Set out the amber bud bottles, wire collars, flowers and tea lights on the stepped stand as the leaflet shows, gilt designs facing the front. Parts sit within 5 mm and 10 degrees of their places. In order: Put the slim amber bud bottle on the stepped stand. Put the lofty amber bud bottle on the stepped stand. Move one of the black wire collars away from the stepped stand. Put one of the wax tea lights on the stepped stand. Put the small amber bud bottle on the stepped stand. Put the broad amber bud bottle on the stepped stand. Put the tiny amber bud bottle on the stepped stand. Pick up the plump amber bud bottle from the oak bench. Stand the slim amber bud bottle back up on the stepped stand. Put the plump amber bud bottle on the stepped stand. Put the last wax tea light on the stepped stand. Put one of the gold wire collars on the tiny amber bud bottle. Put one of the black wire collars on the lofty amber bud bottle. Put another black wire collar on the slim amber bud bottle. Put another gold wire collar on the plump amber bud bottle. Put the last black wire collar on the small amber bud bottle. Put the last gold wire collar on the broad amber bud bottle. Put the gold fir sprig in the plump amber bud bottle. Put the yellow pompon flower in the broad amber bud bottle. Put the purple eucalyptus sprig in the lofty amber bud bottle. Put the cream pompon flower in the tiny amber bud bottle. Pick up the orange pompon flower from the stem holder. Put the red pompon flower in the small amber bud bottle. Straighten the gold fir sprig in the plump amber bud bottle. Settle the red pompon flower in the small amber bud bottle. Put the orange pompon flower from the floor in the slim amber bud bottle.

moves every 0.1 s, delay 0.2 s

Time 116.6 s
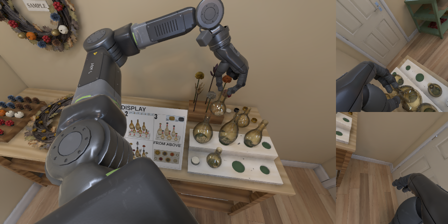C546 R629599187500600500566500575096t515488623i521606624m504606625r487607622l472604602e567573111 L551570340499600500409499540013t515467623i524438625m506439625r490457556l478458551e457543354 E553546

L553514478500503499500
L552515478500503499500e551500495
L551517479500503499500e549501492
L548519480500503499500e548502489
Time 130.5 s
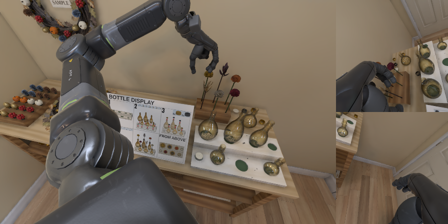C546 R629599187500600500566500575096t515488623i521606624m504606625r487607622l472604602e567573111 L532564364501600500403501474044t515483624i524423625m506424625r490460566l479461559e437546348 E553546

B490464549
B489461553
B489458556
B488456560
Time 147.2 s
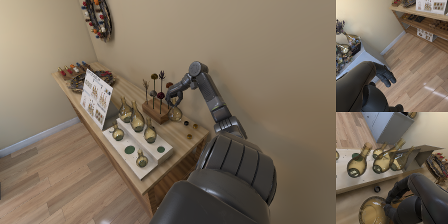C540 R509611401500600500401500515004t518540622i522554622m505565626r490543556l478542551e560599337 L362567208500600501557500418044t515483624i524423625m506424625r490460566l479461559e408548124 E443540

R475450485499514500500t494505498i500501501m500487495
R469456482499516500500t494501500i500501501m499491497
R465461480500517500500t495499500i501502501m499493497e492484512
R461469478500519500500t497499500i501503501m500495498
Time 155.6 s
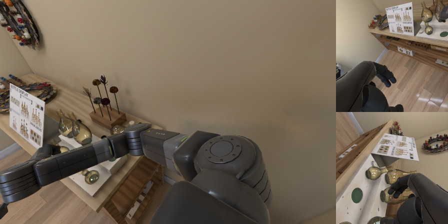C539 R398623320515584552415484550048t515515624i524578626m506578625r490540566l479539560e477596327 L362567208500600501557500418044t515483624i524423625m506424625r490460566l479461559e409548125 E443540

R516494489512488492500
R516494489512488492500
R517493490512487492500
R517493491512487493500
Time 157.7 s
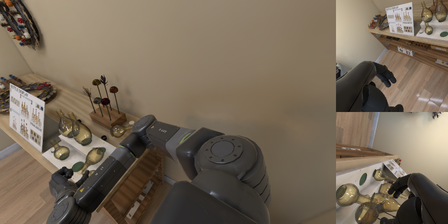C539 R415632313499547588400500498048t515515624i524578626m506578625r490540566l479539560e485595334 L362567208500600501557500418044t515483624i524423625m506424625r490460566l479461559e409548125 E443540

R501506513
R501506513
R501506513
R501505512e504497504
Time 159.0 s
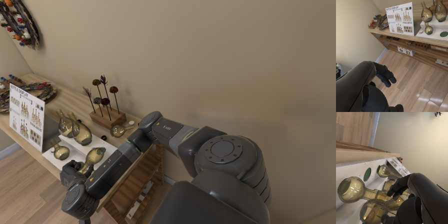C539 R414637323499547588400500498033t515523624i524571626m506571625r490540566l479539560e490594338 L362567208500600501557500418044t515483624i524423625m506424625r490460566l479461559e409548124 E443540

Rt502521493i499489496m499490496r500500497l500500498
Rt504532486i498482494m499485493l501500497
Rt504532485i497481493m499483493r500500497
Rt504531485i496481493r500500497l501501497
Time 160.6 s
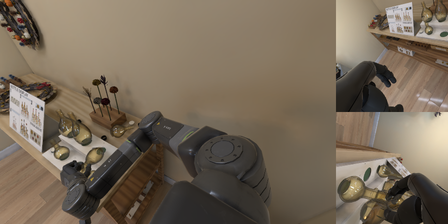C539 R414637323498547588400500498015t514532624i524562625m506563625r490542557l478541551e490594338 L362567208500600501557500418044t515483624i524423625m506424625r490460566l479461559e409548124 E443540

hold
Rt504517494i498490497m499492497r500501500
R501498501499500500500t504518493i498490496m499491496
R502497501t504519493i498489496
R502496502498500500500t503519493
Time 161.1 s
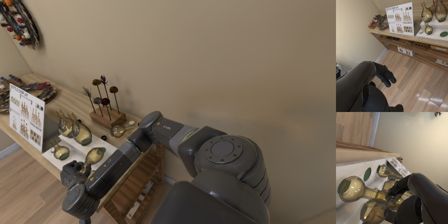C539 R414637323498547588400500498014t514533624i524562625m507563625r490542556l478542551e490594338 L362567208500600501557500418044t515483624i524423625m506424625r490460566l479461559e409548124 E443540

R501496502497500500500t503521492i497488496m500490496
R501495503497501500500t504522491i497487495
R501495503497501500500
R501495504496500500500t504522492
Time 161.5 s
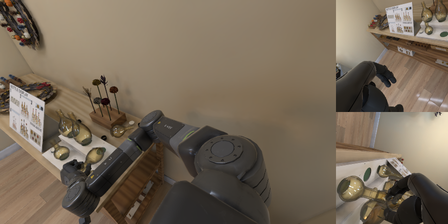C539 R414636323498549587400500498014t515533623i524562625m506562624r490543556l478542551e491593339 L362567208500600501557500418044t515483624i524423625m506424625r490460566l479461559e409548124 E443540

R501494504496500500500
R501494504495500500500
R501494504495500500500
R501493505495500500500t504523491m500489495
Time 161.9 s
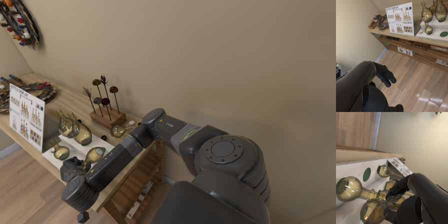C539 R414635325499554584400500499014t515533623i524562625m506562624r490543556l478542551e492592341 L362567208500600501557500418044t515483624i524423625m506424625r490460566l479461559e409548124 E443540

R501492506494500500500
R501492507493500500500
R501492508493500500500
R501492508493500500500
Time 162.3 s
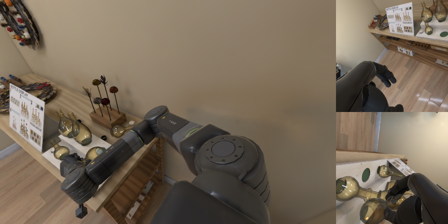C539 R414633326499560580400500498014t515533624i524562625m507562624r490543556l478542551e495590343 L362567208500600501557500418044t515483624i524423625m506424625r490460566l479461559e409548124 E443540

R501492508492500500500t503522492m499490496
R501492508492500500500
R501492509492501500500
R501492509492500500500
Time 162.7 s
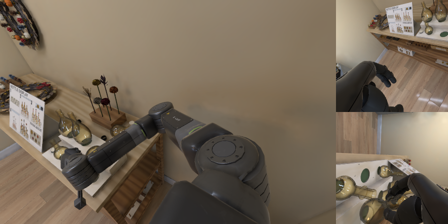C540 R414631329499568573400500498014t515533624i524562625m507562624r490543556l478542551e498587345 L362567208500600501557500418044t515483624i524423625m506424625r490460566l479461559e409548124 E443540

R501492509492500500500
R501492510492500500500
R501492510492500500500
R501493510492500500500t504521492i498488496e508490506
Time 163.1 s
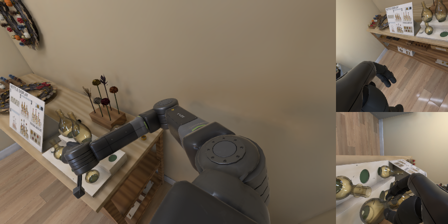C540 R414628332499576565400501498014t515533624i524562625m506562624r490543556l478542551e502585348 L362567208500600501557500418044t515483624i524423625m506424625r490460566l479461559e409548124 E443540

R501493510491500500500
R501494510491500500500
R501493510492500500500
R501494510492500500500
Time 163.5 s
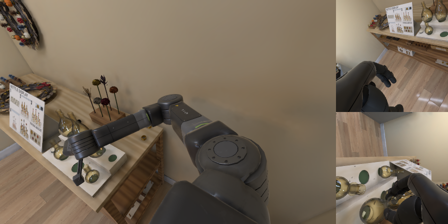C540 R414626336500583556400501498014t515533624i524562625m506562624r490543556l478542551e506581350 L362567208500600501557500418044t515483624i524423625m506424625r490460566l479461559e409548124 E443540

R501494510492500501500
R502495511492500500500t503520493m500491496
R501494511492500500500
R501494511492501500500
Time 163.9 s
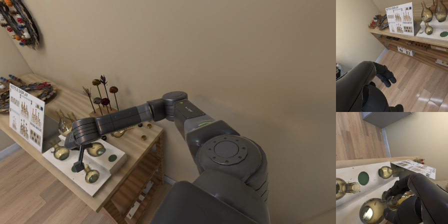C540 R413624340499589546400500498014t515533624i524562625m506562624r490543556l478542551e509579352 L362567208500600501557500418044t515483624i524423625m506424625r490460566l479461559e409548124 E443540

R501495510492500500500
R501495510492500500500
R501495511492500500500
R501495511492500500500
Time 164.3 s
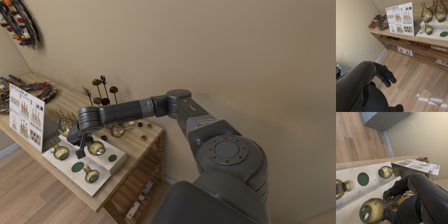C540 R413623343500594535400501498014t516533624i524561625m506562624r490543556l478542551e512577353 L362567208500600501557500418044t515483624i524423625m506424625r490460566l479461559e409548124 E443540

R501495511491500500500
R501495511491500500500
R501496511492500500500
R501496511492500500500
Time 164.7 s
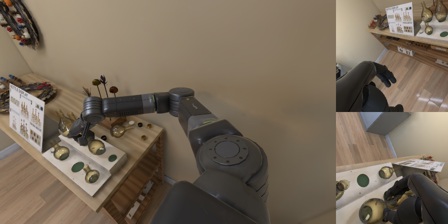C540 R413622348500597524400501498014t516533624i524561625m506562624r490543556l478542551e514576354 L362567208500600501557500418044t515483624i524423625m506424625r490460566l479461559e409548124 E443540

R501497511492500500500
R501497511492501500500
R501497510493501500500
R501497508494500500500
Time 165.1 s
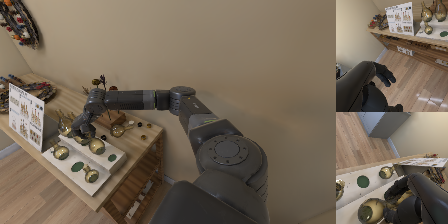C540 R413621352500599513400501498013t516533624i524561625m506562624r490543556l478542551e515575354 L362567208500600501557500418044t515483624i524423625m506424625r490460566l479461559e409548124 E443540

R501498507495500500500
R501498505496500500500
R501498504497500501500
hold
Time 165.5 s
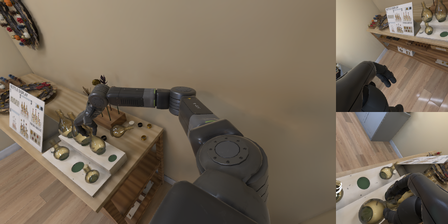C540 R413621355501600503400501499013t516533624i524561625m506562624r490543556l478542551e515575354 L362567208500600501557500418044t515483624i524423625m506424625r490460566l479461559e409548124 E443540

R501498501499500500500
R501498500
Rt501519493
hold
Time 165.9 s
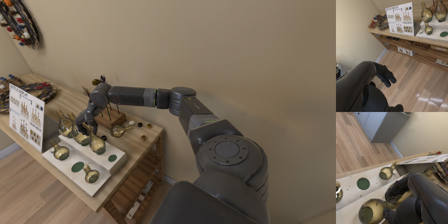C540 R413621356500600500400500498013t516533624i524561625m506562624r490543556l478542551e515576354 L362567208500600501557500418044t515483624i524423625m506424625r490460566l479461559e409548124 E443540

hold
R501498500500501500500
R501498501500503500500
R500498501500506500500
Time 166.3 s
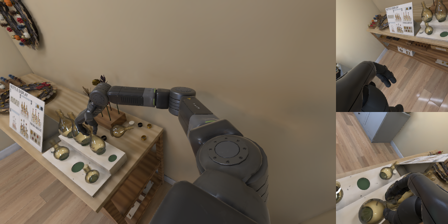C540 R413621356500600500400500498013t516533624i524561625m506562624r490543556l478542551e514576354 L362567208500600501557500418044t515483624i524423625m506424625r490460566l479461559e409548124 E443540

R500498501500508500500e501496501
R500499501500509501500
R500499501500508501500
R501501501500507500500
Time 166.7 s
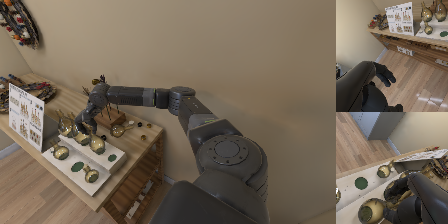C540 R412621356501600500400501506013t516533624i524561625m506562624r490543556l478542551e514575354 L362567208500600501557500418044t515483624i524423625m506424625r490460566l479461559e409548124 E443540

R501501500500505500500
R501503500
R501504500t500520493i497488496
hold
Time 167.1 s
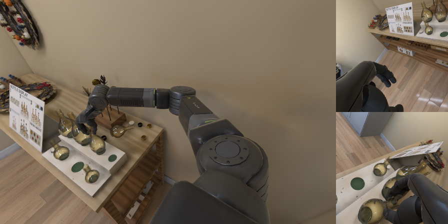C540 R412621357500600500401500516013t516533624i524561625m506562624r490543556l478542551e514575354 L362567208500600501557500418044t515483624i524423625m506424625r490460566l479461559e409548124 E443540

hold
hold
hold
R501499499
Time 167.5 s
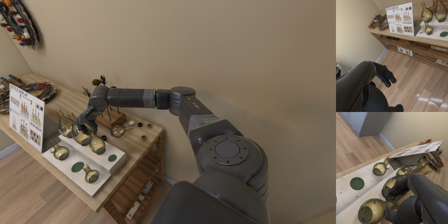C540 R412622357500600500401500516013t515533624i524561625m506562624r490543556l478542551e514575354 L362567208500600501557500418044t515483624i524423625m506424625r490460566l479461559e409548124 E443540

R501497499
R502496500
R502495500
R502496501
hold
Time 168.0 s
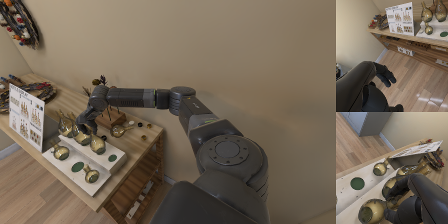C540 R412622357500600500401500516014t515533624i524561625m506562624r490543556l478542551e515575354 L362567208500600501557500418044t515483624i524423625m506424625r490460566l479461559e409548124 E443540

Rt502519493i498490496m500492497
hold
R501499500
R502500500
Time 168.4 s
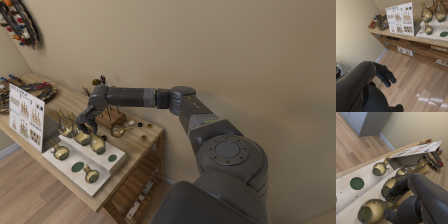C540 R412621357500600500401500516014t515533624i524561625m506562624r490543556l478542551e515575354 L362567208500600501557500418044t515483624i524423625m506424625r490460566l479461559e409548124 E443540

R502502500t502521492i498488496m500490496
R502503500
R501502500
hold
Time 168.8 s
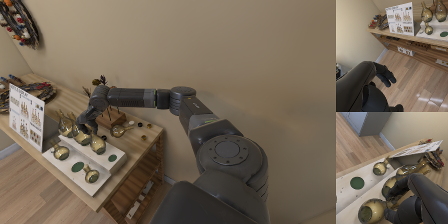C540 R413622357500600500401500516014t515533624i524561625m506562625r490543556l478542551e515575354 L362567208500600501557500418044t515483624i524423625m506424625r490460566l479461559e409548124 E443540

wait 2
R501500500
R501501500t502515495i498491497m500493497
Rt501505499i499497499m500498499
Rt500499500i500501500m500501500
Rt500499500
R501501500t500499500i500502500m500502500
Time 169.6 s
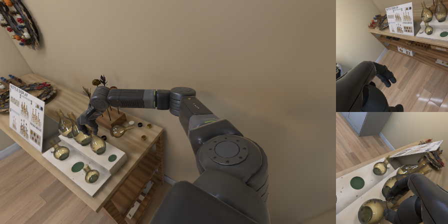C540 R412623358500600500401500516015t515532624i524562625m507563625r490543556l478542551e515576354 L362567208500600501557500418044t515483624i524423625m506424625r490460566l479461559e409548124 E443540

Rt500498500i500502500m500503500
Rt500494500i500506500m500506500r500499501l500499501
Rt500486500i500512500m500511500r500498504
Rt500488500r500499503l501498505
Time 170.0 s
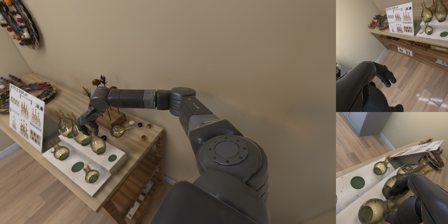C540 R412623357500600500401500516020t515530624i524564625m507566625r490543556l478542551e515576354 L362567208500600501557500418044t515483624i524423625m506424625r490460566l479461559e409548124 E443540

Rr500499507l501499504
Rr500499505l501498504
Rr500499505l500500504
Ri499501500r500500502l500500504
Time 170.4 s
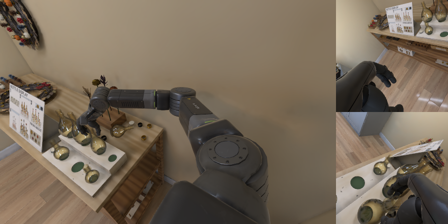C540 R412623357500600500401500516043t515518624i524575625m507576625r490541562l479540555e515576354 L362567208500600501557500418044t515483624i524423625m506424625r490460566l479461559e409548124 E443540

Rr500500502
hold
hold
R501488500i500501500m500501500
R501477500
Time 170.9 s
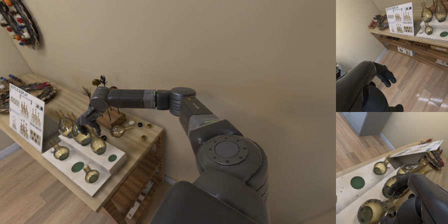C540 R412623357500600500401500516044t515517624i523576625m507576625r490540566l478539559e515576354 L362567208500600501557500418044t515483624i524423625m506424625r490460566l479461559e409548124 E443540

R501470500
R503471500
R505478507498503500500
R509490516497507501500
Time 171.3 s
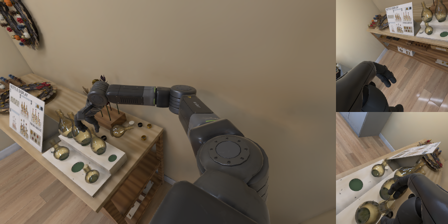C540 R412616357500600500401500516045t515517624i523577625m507577625r490540566l478539560e515573354 L362567208500600501557500418044t515483624i524423625m506424625r490460566l479461559e409548124 E443540

R514507528495512503500
R518522536493515505500e522506501
R520530540492517505500e521508500
R520530540492517505500e519509499
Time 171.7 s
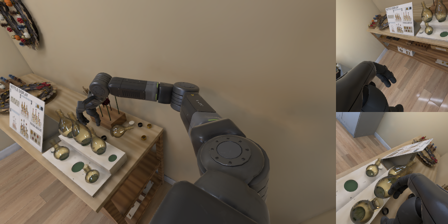C540 R415612363498600496403499525045t515517624i523577625m507577625r490540566l478539560e518572355 L362567208500600501557500418044t515483624i524423625m506424625r490460566l479461559e409548124 E443540

R519530539492517505500e516510498
R519530538493516505500e512510498
R519529538493516505500
R520530539493517505500
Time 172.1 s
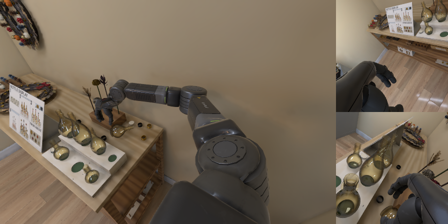C540 R422625379489598486412497547045t515517624i523577625m507577625r490540566l478539560e525576355 L362567208500600501557500418044t515483624i524423625m506424625r490460566l479461559e409548124 E443540

R520530538492517505500
R519531537492517504500
R518533534493515504500
R515534529495513504500
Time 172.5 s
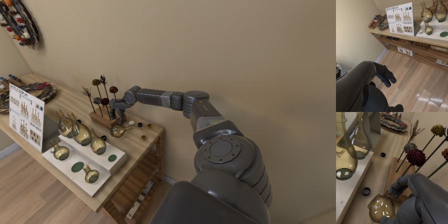C540 R429637395478595479426498567045t515517624i523577625m507577625r490540566l478539560e527580354 L362567208500600501557500418044t515483624i524423625m506424625r490460566l479461559e409548124 E443540

R510532519497508502500
R504525508499504501500
R501513501
hold
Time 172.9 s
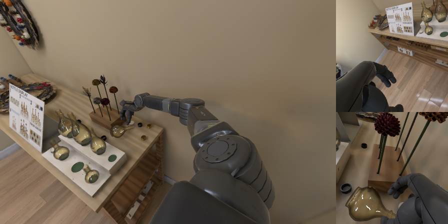C540 R435650406470592476439501579045t515517624i523577625m507577625r490540566l478539560e523587351 L362567208500600501557500418044t515483624i524423625m506424625r490460566l479461559e409548124 E443540

hold
hold
hold
hold
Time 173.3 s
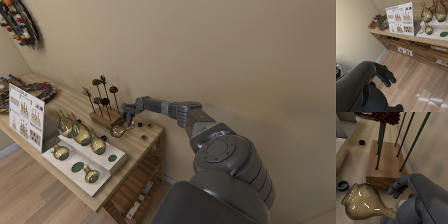C540 R435654407469592476439501580045t515517624i523577625m507577625r490540566l478539560e522589350 L362567208500600501557500418044t515483624i524423625m506424625r490460566l479461559e409548124 E443540

hold
R499499499
hold
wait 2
R501506500
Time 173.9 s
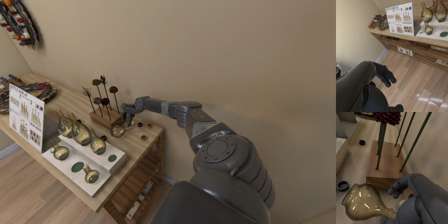C540 R435654407469592476439500580045t515517624i523577625m507577625r490540566l478539560e522589350 L362567208500600501557500418044t515483624i524423625m506424625r490460566l479461559e409548124 E443540

R502514501
R502519500500499500500
R501519500
R500518499
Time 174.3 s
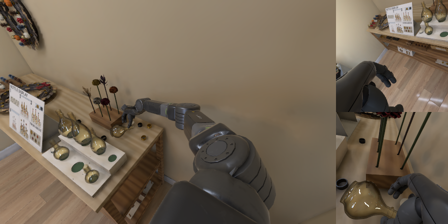C540 R435658407469592476439501579045t515517624i523577625m507577625r490540566l478539560e520590349 L362567208500600501557500418044t515483624i524423625m506424625r490460566l479461559e409548124 E443540

R500516499
R501509500
hold
hold
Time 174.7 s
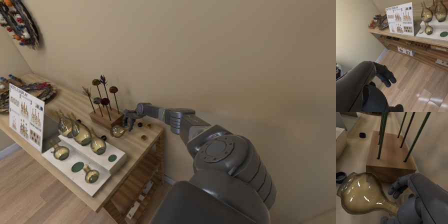C540 R435665407470592476439501579045t515517624i523577625m507577625r490540566l478539560e516594347 L362567208500600501557500418044t515483624i524423625m506424625r490460566l479461559e409548124 E443540

Rt500503500i500498500m500498500
Rt500508500i500492500m500492500
Rt500512500i500489500m500489500
Rt500511500i500489500m500489500
Rt500506500
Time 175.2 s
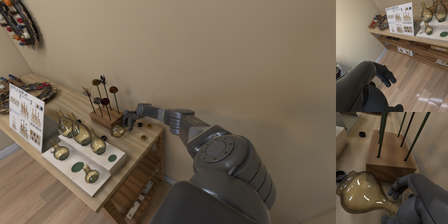C540 R435666407470592476439500579036t515521624i523573625m507572625r490540566l478539560e515595346 L362567208500600501557500418044t515483624i524423625m506424625r490460566l479461559e409548124 E443540

Rt501507498i500496499m499496499r500500499l501500499
Rt502518494i499493497m499492496r500500497l501500497
Rt503529488i498487495m499487494
Rm499486494r500500497
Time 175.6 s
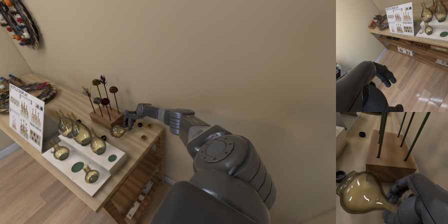C540 R435666407470592476439500579021t515529624i524565625m506565625r490540565l479539559e515595346 L362567208500600501557500418044t515483624i524423625m506424625r490460566l479461559e409548124 E443540

Rt503529488i498485496m499485494r500500497l501500498
Ri499485495m499484493l501501498
Rt504529488i499484495r500500497l500500498
Ri499485495r500500497l500500498
hold
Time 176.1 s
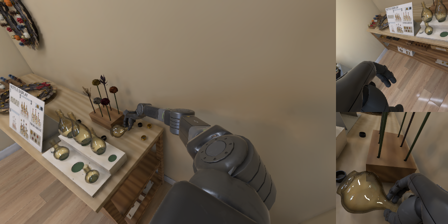C540 R435665407470592476439500579017t515531623i523564625m506564625r490540561l479540555e515595347 L362567208500600501557500418044t515483624i524423625m506424625r490460566l479461559e409548124 E443540

R501495500501500499500r500501497l500501498
R502487501503500497500
R503481502504500496500e514483510
R504479502505500495500t503532486i498484494m499484493r500501499l500501499e512482511
